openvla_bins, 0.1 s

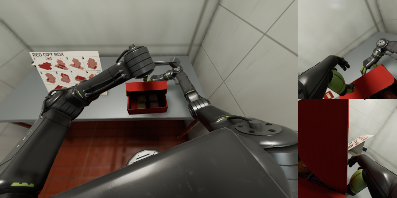R 15 -69 728, -42 67 61, -91 -26 -34, 72, tips 15 3 125, 23 90 125, 7 90 125, -10 40 66, -21 39 59. L -20 -121 474, -2 36 93, 8 93 -35, 51, tips 15 -14 124, 24 -80 125, 6 -80 125, -10 -40 66, -22 -39 60. Base. Head -19 55. Camera 1403, 0 -57 -82

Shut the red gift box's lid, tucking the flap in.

128 128 128 128 128 128 192 128 128 128 128 128 128 128 128 128 128 128 128 128 128 128 128 134 136 124 128 128 135 128 128 128 128 128 128 128 128 128 128 128 128 128 128 128 128 128 128 128 128
